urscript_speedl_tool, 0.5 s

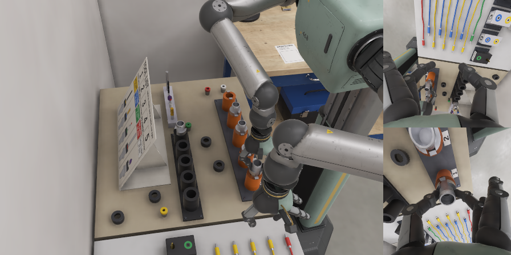R 227 960 697, 7 100 -2, 99 -7 -8, 24, tips 0 -22 144, 23 85 142, 0 19 146, -23 78 145. L 193 817 422, 1 100 1, -97 1 -24, 46, tips 0 33 145, 23 -102 129, 0 -31 146, -23 -102 129. Base. Camera 1951, 1 74 67, 100 -1 0

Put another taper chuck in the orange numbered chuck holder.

speedl(in_tool([-0.004, -0.005, 0.031, -0.02, -0.01, -0.03]), a=5) # right
rq_move(237) # right
set_thumb([0.000, 0.000, 0.000]) # right
set_index([0.000, 0.000, 0.000]) # right
set_middle([0.000, 0.000, 0.000]) # right
set_ring([0.000, 0.000, 0.000]) # right
speedl(in_tool([0.000, 0.000, 0.000, 0.00, 0.00, 0.00]), a=5) # left
rq_move(162) # left
set_thumb([0.000, 0.000, 0.000]) # left
set_index([0.000, 0.000, 0.000]) # left
set_middle([0.000, 0.000, 0.000]) # left
set_ring([0.000, 0.000, 0.000]) # left
set_base([0.000, 0.000, 0.000])
